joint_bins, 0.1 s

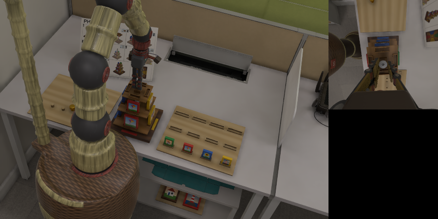R joints -16 3 39 101 0 38 -90, 485 133 269, -2 -1 -100, 96 29 -2, 25. Torso joints 311. Base. Camera -556 -586 1454, 60 33 -73, 56 -82 9

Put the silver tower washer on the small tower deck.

128 129 129 128 128 127 128 30 128 128 128 128
